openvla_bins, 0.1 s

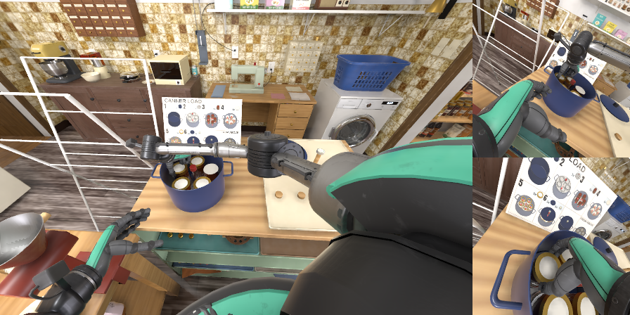R -241 43 667, -7 72 69, 31 -64 70, 61, tips 15 7 124, 23 84 125, 6 83 125, -10 43 56, -22 42 51. L -230 188 426, 68 -2 73, 62 54 -57, 91, tips 15 6 124, 21 -100 125, 4 -100 125, -13 -100 121, -28 -100 105. Base. Head -32 42. Camera 598, 1 -73 -68

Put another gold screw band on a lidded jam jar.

128 128 128 127 133 134 122 128 128 128 128 128 128 128 128 128 128 128 128 128 128 128 128 128 128 128 128 128 242 128 128 128 128 128 128 128 128 128 128 128 128 128 128 128 128 128 128 128 128
